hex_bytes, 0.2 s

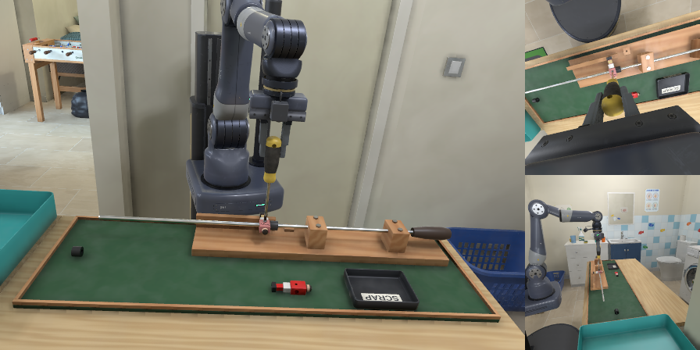R 45 298 774, -1 100 1, 100 1 8, 31. Base. Camera 1332, 3 42 91, 100 -8 0

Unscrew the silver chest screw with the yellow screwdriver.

80080079A807804870CE2800800800
